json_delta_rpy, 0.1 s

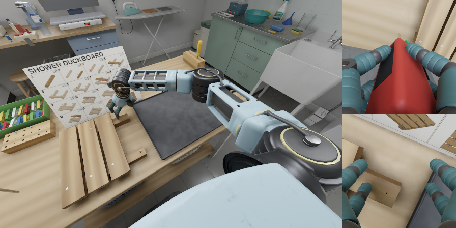R 617 -48 59, 33 19 -92, 39 -92 -4, 77, tips 19 -47 131, 19 47 131, -19 46 132, -19 -48 133. L 391 321 261, 0 0 -100, 20 -98 0, 15, tips 22 15 128, 19 -16 130, -19 -15 129, -19 18 131. Base. Head -32 52. Camera 116 -39 552, 53 -33 -78, -52 -85 0

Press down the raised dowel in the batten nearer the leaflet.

{"right": {"position": {"x": -0.1, "y": 0.3, "z": 6.0}, "grip": 0.70}, "left": {"position": {"x": 0.1, "y": 0.5, "z": -0.2}, "grip": 0.00, "ring": {"ring_x": 0.0, "ring_y": 0.0, "ring_z": -0.9}}, "base": {"forward": 0.0, "left": 0.1, "turn_left": 0.0}}
